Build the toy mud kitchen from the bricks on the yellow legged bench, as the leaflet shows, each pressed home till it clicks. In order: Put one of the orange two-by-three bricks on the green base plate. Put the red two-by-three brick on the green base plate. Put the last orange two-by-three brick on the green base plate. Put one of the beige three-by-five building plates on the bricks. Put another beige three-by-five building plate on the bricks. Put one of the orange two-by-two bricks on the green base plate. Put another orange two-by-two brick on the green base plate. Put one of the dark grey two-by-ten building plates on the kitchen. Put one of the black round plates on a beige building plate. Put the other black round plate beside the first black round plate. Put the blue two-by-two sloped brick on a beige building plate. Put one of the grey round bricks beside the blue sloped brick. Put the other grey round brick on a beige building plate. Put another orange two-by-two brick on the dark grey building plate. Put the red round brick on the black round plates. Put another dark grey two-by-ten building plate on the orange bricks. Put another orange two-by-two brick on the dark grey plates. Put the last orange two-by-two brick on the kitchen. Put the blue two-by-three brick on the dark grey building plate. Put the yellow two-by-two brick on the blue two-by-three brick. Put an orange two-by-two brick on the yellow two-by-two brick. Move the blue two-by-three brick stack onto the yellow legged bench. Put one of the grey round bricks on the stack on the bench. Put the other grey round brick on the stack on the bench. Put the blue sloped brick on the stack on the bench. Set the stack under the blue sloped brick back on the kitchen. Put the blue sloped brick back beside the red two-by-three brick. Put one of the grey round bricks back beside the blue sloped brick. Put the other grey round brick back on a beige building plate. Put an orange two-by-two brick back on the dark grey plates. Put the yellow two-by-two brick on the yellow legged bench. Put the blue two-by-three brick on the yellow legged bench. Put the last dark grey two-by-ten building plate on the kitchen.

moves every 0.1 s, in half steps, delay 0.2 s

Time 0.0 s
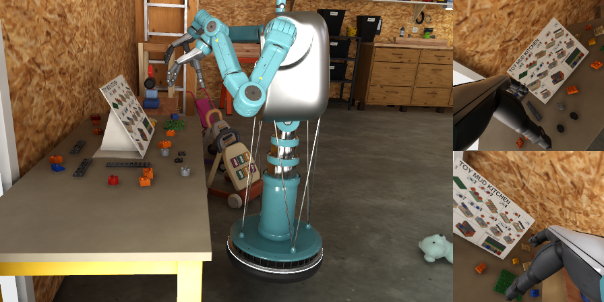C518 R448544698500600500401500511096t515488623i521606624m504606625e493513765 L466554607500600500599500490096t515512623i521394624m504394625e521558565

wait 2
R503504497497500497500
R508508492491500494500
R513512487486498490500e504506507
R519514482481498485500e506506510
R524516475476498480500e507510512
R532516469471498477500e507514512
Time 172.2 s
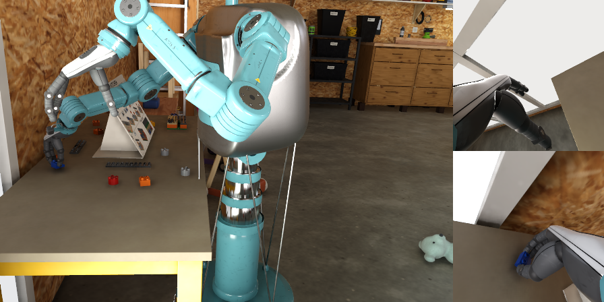C518 R359617562500600500419500559026t516527624i521568625m504568625e427556602 L430546442500600500591500542096t515512623i521394624m504394625e508540434

R500394500500500500500e477472515
R500392500e477468509
R500392500e476464504
R500394500e476462498
R498392499e474458494
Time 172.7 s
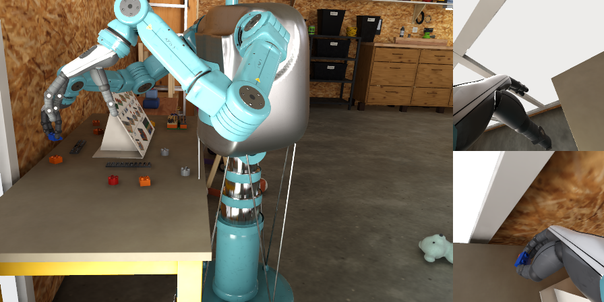C518 R359591562500600500419500559026t516526624i521567625m504568625e421550607 L430546442500600500591500542096t515512623i521394624m504394625e508540434

R500392500e470448496
R500392497e457412514
R500396500e454382525
R499404504e464382522
R500426503e479410514
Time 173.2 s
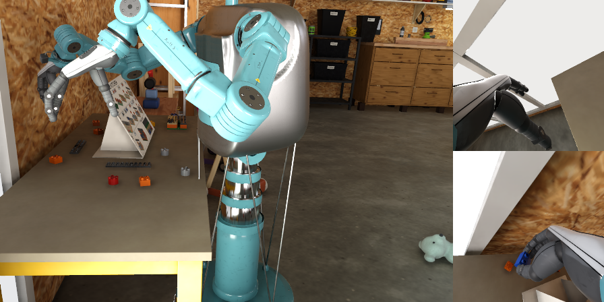C518 R359562561500600500419500559026t516526624i521567625m504568625e413535608 L430546442500600500591500542096t515512623i521394624m504394625e508540434

R500450500e489442507
R500474500e496470502
R499490502
hold
hold
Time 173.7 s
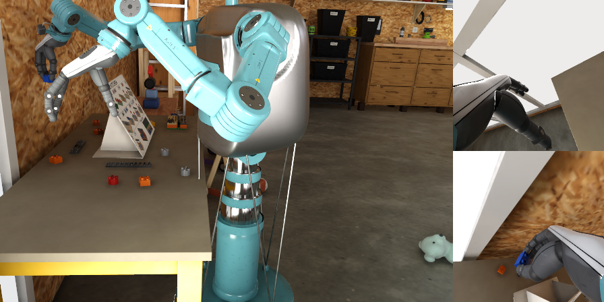C518 R360545561500600500419500559026t516526624i521567625m504568625e408515612 L430546442500600500591500542096t515512623i521394624m504394625e508540434

hold
hold
R501500498
hold
R501500498
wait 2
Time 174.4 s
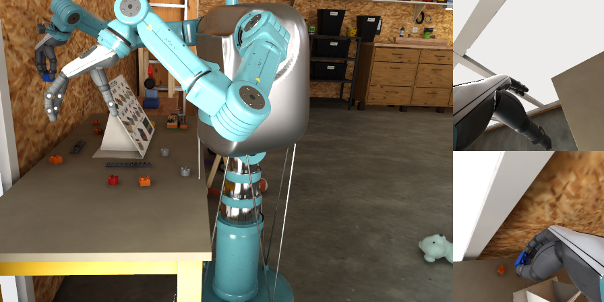C518 R360545561500600500419500559026t516526624i521567625m504568625e408515612 L430546442500600500591500542096t515512623i521394624m504394625e508540434

B500499499
B497492493
B492480483
B487467472
B482456462
B479448456
B478445454
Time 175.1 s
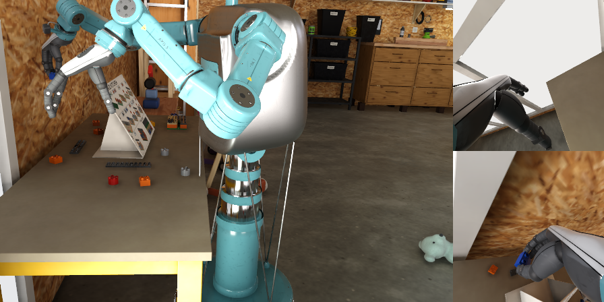C518 R360545577500600500422500563026t516526624i521567625m504568625e411515625 L425546454500600500593500537096t515512623i521394624m504394625e503540443

B479447455
B481453459
B485463467
B490475478
B495489490
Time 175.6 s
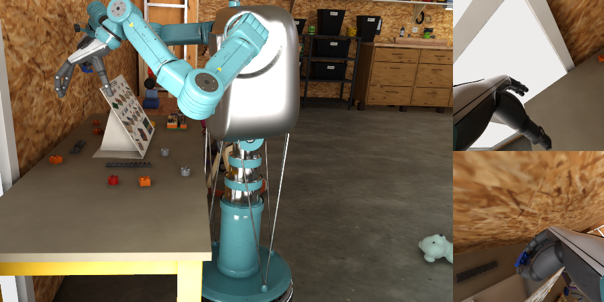C518 R367545635500600499434500575026t516526624i521567625m504568625e425515673 L410546503500600499598500521096t515512623i521394624m504394625e485540478

hold
hold
hold
hold
hold
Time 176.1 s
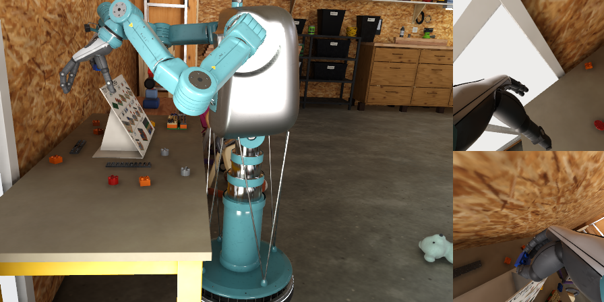C518 R371545647500600500437500577026t516526624i521567625m504568625e430515684 L408546513500600500598500517096t515512623i521394624m504394625e482540486

hold
hold
E488500
E464499
E431499
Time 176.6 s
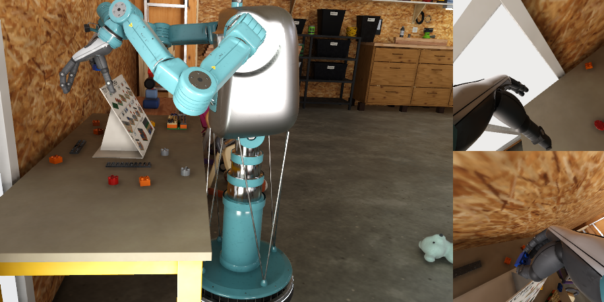C518 R371545647500600500437500577026t516526624i521567625m504568625e430515684 L408546514500600500598500517096t515512623i521394624m504394625e482540486

E399498
E373498
E358497
E354497
E362497
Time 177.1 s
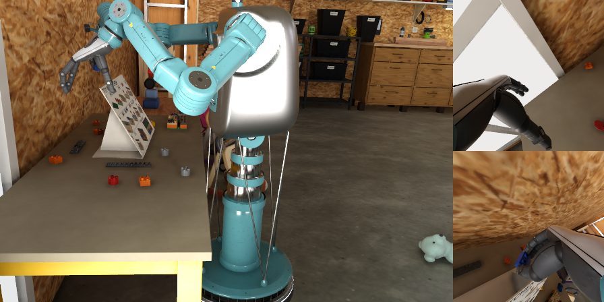C518 R371545647500600500437500577026t516526624i521567625m504568625e430515684 L408546514500600500598500517096t515512623i521394624m504394625e482540486

E382498
E412498
E448499
hold
hold
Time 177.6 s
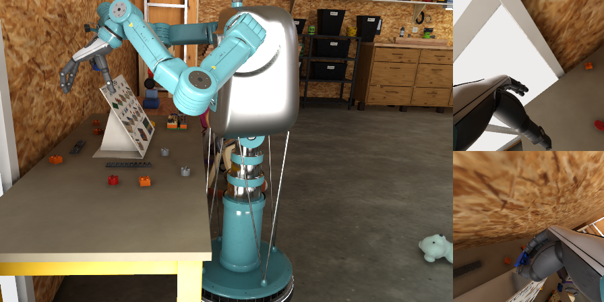C518 R371545647500600500437500577026t516526624i521567625m504568625e430515684 L408546514500600500598500517096t515512623i521394624m504394625e482540486

hold
hold
hold
hold
R515500513500490500500e508494533
R531500531500478500500
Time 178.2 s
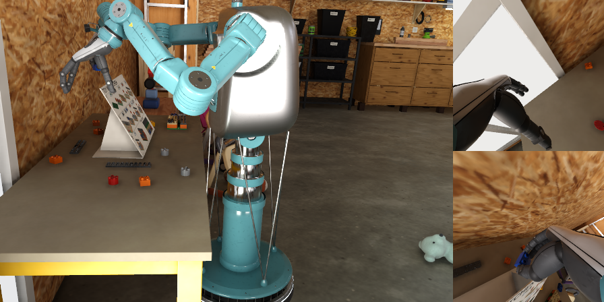C518 R371545647500600500437500577026t516526624i521567625m504568625e430515684 L408546514500600500598500517096t515512623i521394624m504394625e482540486

R553500552500464500500
R568500565499452499500
R578500573500446497500
R580500576500444497500
R580500576500444497500
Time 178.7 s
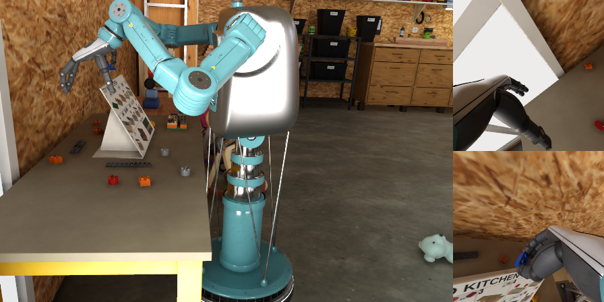C518 R383545659500600500417500556026t516526624i521567625m504568625e438516702 L408546514500600500598500517096t515512623i521394624m504394625e482540486

R580500576500444497500
R579502577500444500500
R579506577500444500500
R576512580500442497500
R572520581500442497500
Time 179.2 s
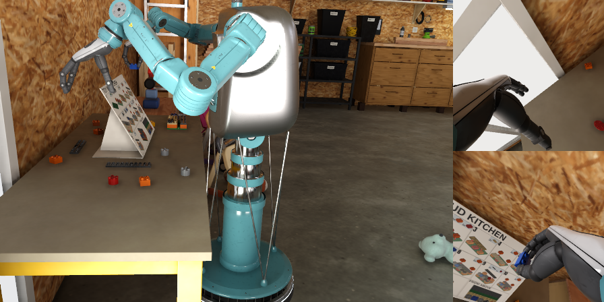C518 R404546679500600501400500508026t516526624i521567625m504568625e467513732 L408546514500600500598500517096t515512623i521394624m504394625e482540486

R564532582499444499500
R557540583497444500500e613456502
R547550584497444500500
R540558582499446501500
R533568581501444501500
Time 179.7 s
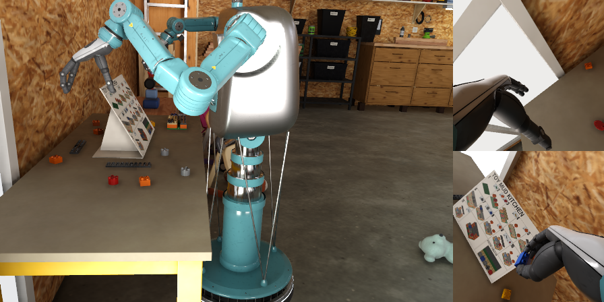C518 R421553700501600501410501457026t516526624i521567625m504568625e505499741 L408546514500600500598500517096t515512623i521394624m504394625e482540486

R526572576501442501500
R521578573500442500500
R520580572503444500500
R520582569503444500500
R518584567501442501500
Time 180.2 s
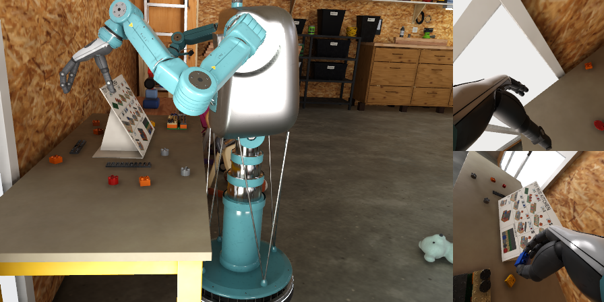C518 R429572720499600500442500419026t516526624i521567625m504568625e509500741 L408546514500600500598500517096t515512623i521394624m504394625e482540486

R517586566501442501500
R516588562503444500500
R513592550503446500500
R510588540501450501500
R506570524503466500500
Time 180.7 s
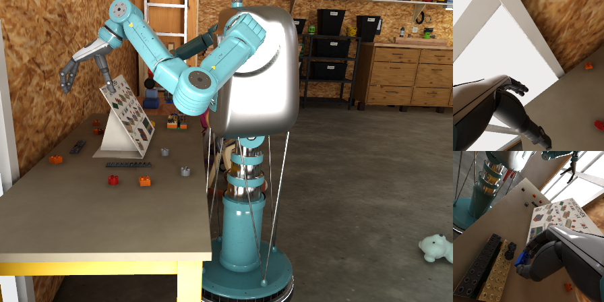C518 R434595737498600500489500401026t516526624i521567625m504568625e492509740 L408546514500600500598500517096t515512623i521394624m504394625e482540486

R504548510503482500500
R500526503t501522493i499487496m500491496
R499512501
R499506501503498500500
R500504500
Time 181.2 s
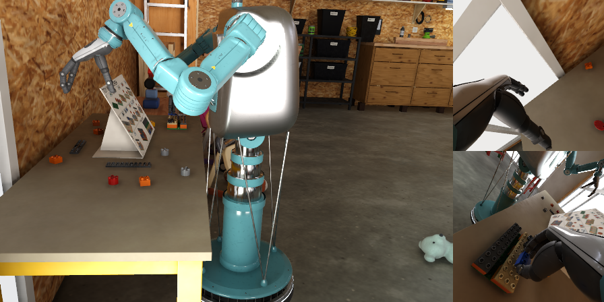C518 R435609741498600500511500401026t516526624i521567625m504567625e478520736 L408546514500600500598500517096t515512623i521394624m504394625e482540486

hold
hold
hold
R500508500
R500514500
R500514500
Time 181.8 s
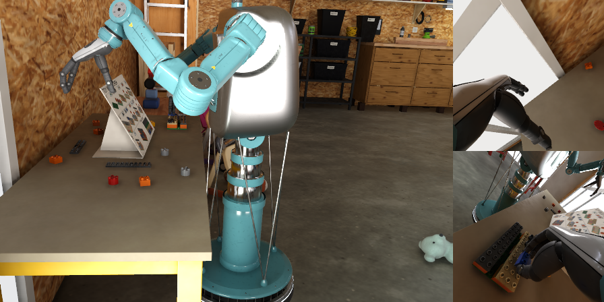C518 R435610741498600501512501401026t516526624i521567625m504567625e478520736 L408546514500600500598500517096t515512623i521394624m504394625e482540486

R500508500
R500506500
R500504500
hold
R500502500
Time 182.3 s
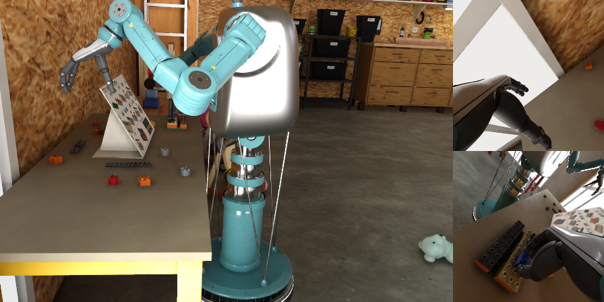C518 R435612741498600501512501401026t516526624i521567625m504567624e476522735 L408546514500600500598500517096t515512623i521394624m504394625e482540486

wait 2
R500508500t502527491i500484496m501491497
R500514500t502528490i500483495
R500520500m501490496
R501526501
Ri499482494m500491497
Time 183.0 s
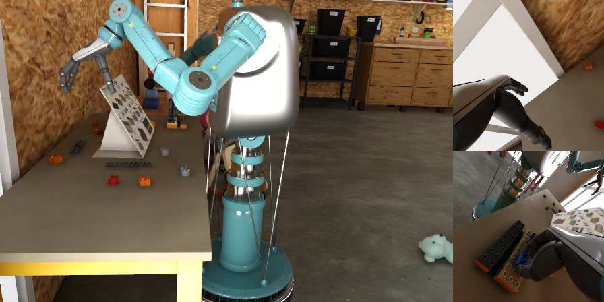C518 R435612741497600501511501401025t516526624i522567625m504567624e476523734 L408546514500600500598500517096t515512623i521394624m504394625e482540486

hold
hold
R501528501
R501532501
hold
hold
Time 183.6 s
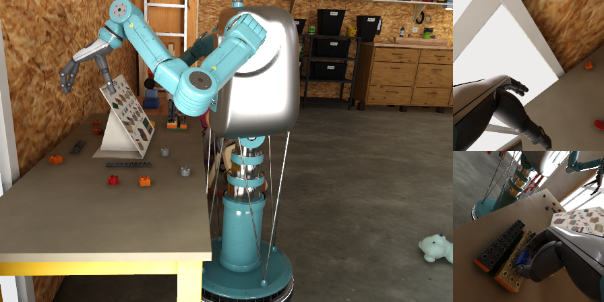C518 R435613741497600501511501401025t516526624i522566625m504567624e475524734 L409546513500600500598500517096t515512623i521394624m504394625e482540486

hold
R501514501t501514496i499491498m500496499
R501502501t500499500i500499500m500499500
R501502501i500501500m500501500
Rt500499500i500502500m500502500
Rt500499500i500502500m500502500
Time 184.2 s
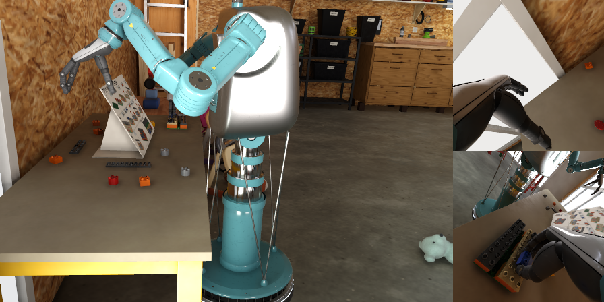C518 R435613741498600501511501401027t516525624i522567625m504567624e476523734 L408546514500600500598500517096t515512623i521394624m504394625e482540486

Rt500498500i500503500m500503500
Rt500497500i500504500m500503500
R500498500i501505500m500502500
R500488500499500499500
R500476500t500503501i499500501m500499502
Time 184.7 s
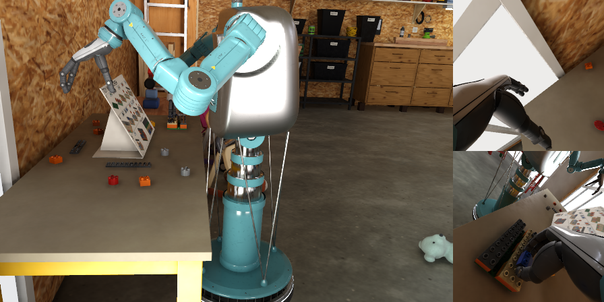C518 R435614741498600501511501401033t515522624i522570625m504571624e476524734 L408546514500600500598500517096t515512623i521394624m504394625e482540486

R503470500499500496500t500509500i499492500m500494501
R504472499t500512500i499489500m500489500
R503484500t500508500m500492500
Rt500507498i499496499m500498499
Rt500499500i500499500m500499500
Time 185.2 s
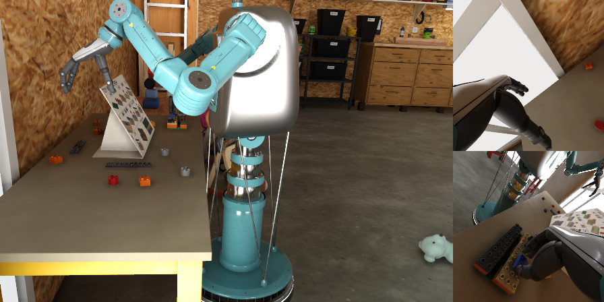C518 R436608741500600500512500401023t515528624i522567625m504566625e478520736 L408546514500600500598500517096t515512623i521394624m504394625e482540486

Rt500499500
R500502500t501511497i500492498m500495499
Rt500500501i500500501m500499500
R500506500t500501500i500499500m500499500
R500510500t501510497i499494498m500496499
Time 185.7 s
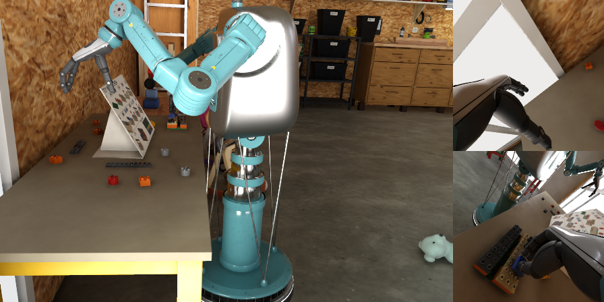C518 R436608741500600500512500401008t516537623i521559624m504560624e478520736 L408546514500600500598500517096t515512623i521394624m504394625e482540486

R500514500t500501500i500499500m500500501
R500514500t501508497i500495498m500498499
R499520499t501507498
R499524499t500505498i500495498m500499499
R500528497t500505499
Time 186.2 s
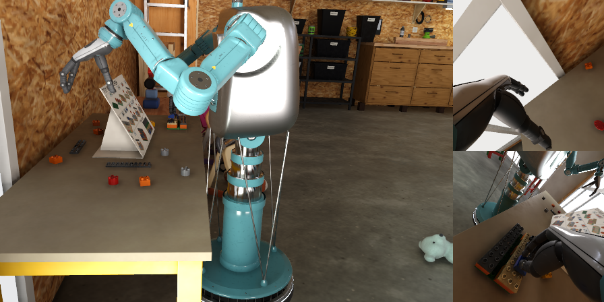C518 R436609742500600500511500401007t516538623i521560625m504558624e477521735 L409546514500600500598500517096t515512623i521394624m504394625e482540486

R499530496t501506498i499493498
Rt502507499i499494499m500499500
R502528490t502507499i499496499
Rt502505499
Rt502502500i500499499
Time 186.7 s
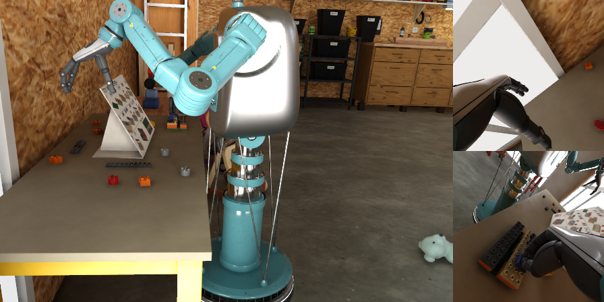C518 R435610743499600501511501401000t515543620i521554623m504557624e476522734 L409546514500600500598500517096t515512623i521394624m504394625e482540486

Rt502500501i500500499m500501500
Rt502498502i500501501
R502532490m500502501
R502536490t502499501
hold
Rt501498501i500501500
hold
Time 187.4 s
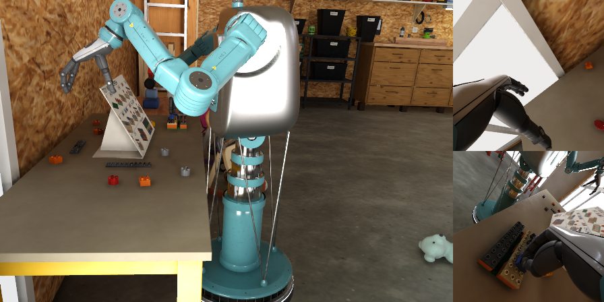C518 R436610742499600501510501401000t514543620i521554623m504558624e476523734 L409546513500600500598500517096t515512623i521394624m504394625e482540486

R502536493t502500501
Rt502502501i500499500m500501500
Rt502504500i500498499m500499500
R502532493t502505500
R502512493
R502492490t502503500
R500484492t502502500i500498500
R500482497t500489504i500505503m500503502
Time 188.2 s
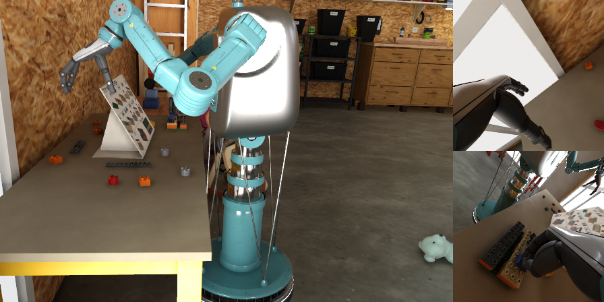C518 R436610742499600501511501401000t514544620i521554623m504556623e476522735 L409546514500600500598500517096t515512623i521394624m504394625e482540486

R499494499
R500508500
R500514500i500502500
R500514500m500501500
hold
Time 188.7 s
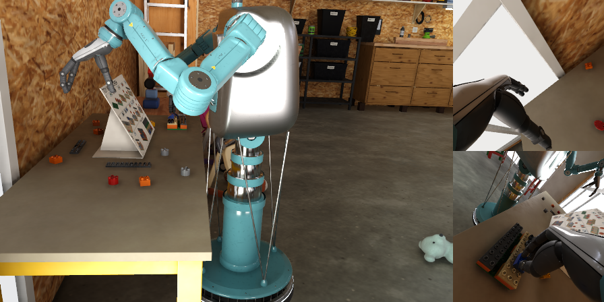C518 R436609741500600500512500401009t515535624i521559626m504559625e478521735 L408546514500600500598500517096t515512623i521394624m504394625e482540486

R500506500
hold
R500500500i500502501 L500500500
Rm500501501
Ri500502501
hold
Ri500502500
Rt500499500i500503500m500502500
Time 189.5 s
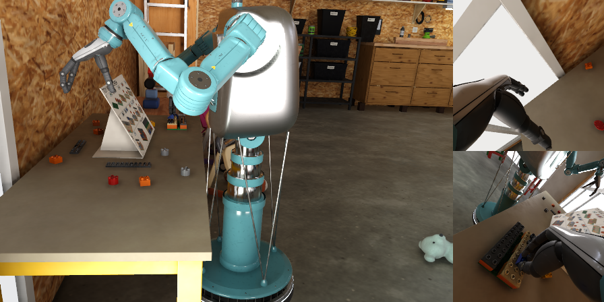C518 R435610741500600500512500401011t515534624i521560626m504560626e477522735 L408546514500600500598500517096t515512623i521394624m504394625e482540486

Rt500498500i500504500m500503500
R500500500i500504500
R500484500
R500464497t500498500i500504500m501502500
R504458469500506500500t500493500i500507500m500507500
R506466432500514500500t500488500i500511500m500512500
R505478405500518500500t500485500i500512500m500513500
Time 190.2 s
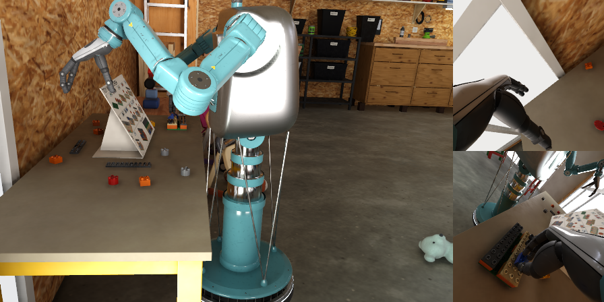C518 R436606741500600500512500401017t515531624i521564625m504563626e479519736 L408546514500600500598500517096t515512623i521394624m504394625e482540486

R507490393499518501500m500509500
R509496389497520500500
R509498389497520500500
R509500389497520500500
R509500389500520500500
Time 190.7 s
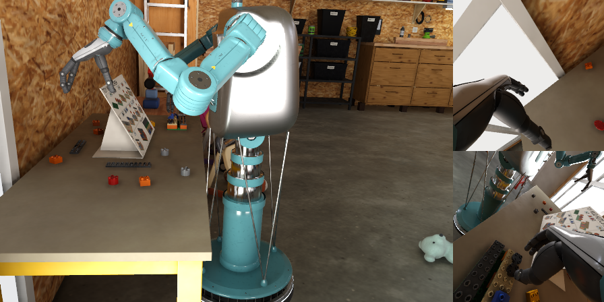C518 R437601718500600501497501400047t515516624i521578625m504578626e490511740 L408546514500600500598500517096t515512623i521394624m504394625e482540486

R508500390500520500500
R508500390499520501500
R508500387497520500500
R509500389499520499500
R508500390499520499500
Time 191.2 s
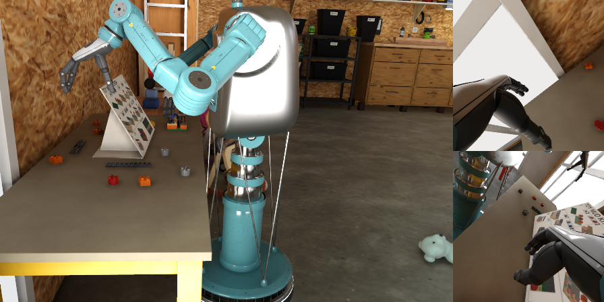C518 R439601688500600501479501402048t515515624i521578625m504578626e491511740 L408546514500600500598500517096t515512623i521394624m504394625e482540486

R507500393499520501500
R509500391499520501500e446538479
R509498391500520500500e439546472
R506498391500522500500
R508502390500522500500
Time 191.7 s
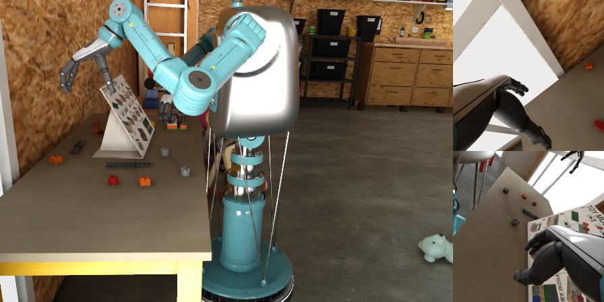C518 R442601659500600500462500407048t515515624i521578625m504578626e481519737 L408546514500600500598500517096t515512623i521394624m504394625e482540486

R506506388499522501500
R505510390499522501500
R506520397499520501500
R507534407499518501500
R506544435500514500500
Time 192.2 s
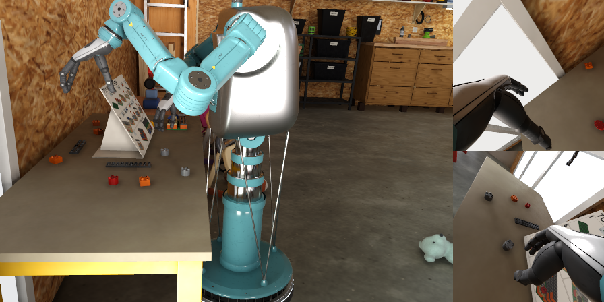C518 R443602630500600500445500416048t515515624i521578625m504578626e465540722 L408546514500600500598500517096t515512623i521394624m504394625e482540486

R503546468500510500500
R502534490
hold
hold
hold
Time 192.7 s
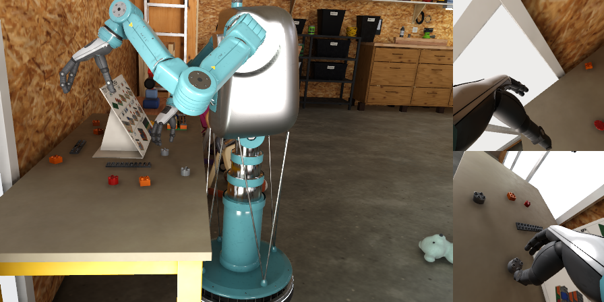C518 R444612615501600500436500423048t515515624i521578625m504578626e463555707 L408546514500600500598500517096t515512623i521394624m504394625e482540486

R500512503e499498499
R500524503e501502499
R499532501e504508496
R500534500t500504500i500497500m500497500
R500528500t500510500i500492500m500491500
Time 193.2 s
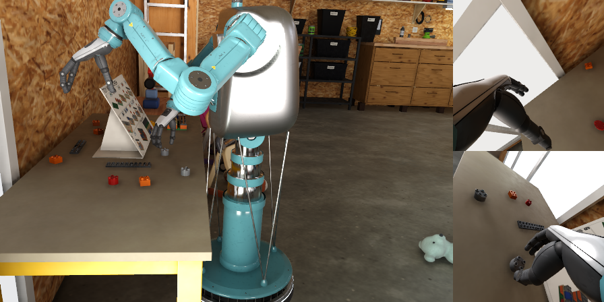C518 R444615616500600500436500423048t515515624i521578625m504578626e463555707 L408546514500600500598500517096t515512623i521394624m504394625e482540486

R501520499t500513500i500488500m500488500
R500510500t500512500i500488500m500487500
Rt501501500i500499500m500499500
Rt501508498i500496499m500498499
Rt502517495i499491497m500496497
